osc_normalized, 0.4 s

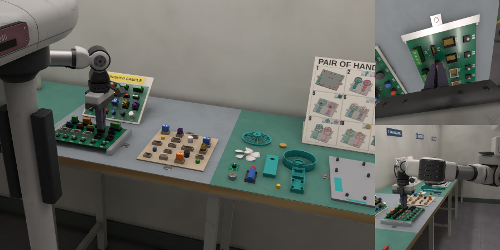R 697 -13 850, 1 0 -100, -100 4 -1, 4. Camera -449 -550 1427, 89 19 -41, 23 -97 5

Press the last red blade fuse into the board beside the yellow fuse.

[-0.008, 0.004, -0.054, 0.000, 0.000, 0.000, 1.00]
